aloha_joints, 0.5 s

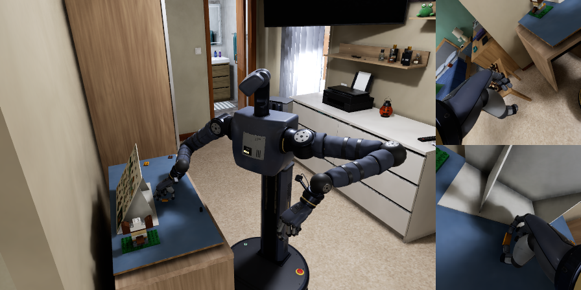R joints -3 56 -17 132 14 -101 90, 389 -370 800, 0 0 -100, 60 -80 0, 15, tips 17 26 107, 20 67 108, 6 43 68, -10 40 60, -21 40 55. L joints 59 100 -67 133 85 -44 6, 388 334 934, 0 0 -100, -87 50 0, 43, tips 15 -18 125, 24 -75 125, 6 -76 125, -10 -40 66, -22 -39 60. Torso joints 650. Base. Camera 1200 714 1681, -69 -60 -40, -64 77 -5
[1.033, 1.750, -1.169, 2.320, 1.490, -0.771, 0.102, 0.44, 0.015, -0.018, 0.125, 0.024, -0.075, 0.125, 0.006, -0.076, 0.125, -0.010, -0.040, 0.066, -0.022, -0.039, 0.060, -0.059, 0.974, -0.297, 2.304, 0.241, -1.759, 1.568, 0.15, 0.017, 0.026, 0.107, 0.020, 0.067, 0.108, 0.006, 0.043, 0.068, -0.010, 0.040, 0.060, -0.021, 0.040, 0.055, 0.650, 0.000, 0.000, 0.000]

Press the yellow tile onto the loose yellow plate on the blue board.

[1.032, 1.751, -1.171, 2.321, 1.486, -0.767, 0.103, 0.44, 0.015, -0.018, 0.125, 0.024, -0.075, 0.125, 0.006, -0.076, 0.125, -0.010, -0.040, 0.066, -0.021, -0.039, 0.060, -0.627, 1.132, 0.228, 2.401, 0.366, -1.549, 1.580, 0.01, 0.019, 0.048, 0.096, 0.021, 0.047, 0.096, 0.006, 0.044, 0.063, -0.010, 0.041, 0.058, -0.021, 0.041, 0.052, 0.651, 0.000, 0.000, 0.000]
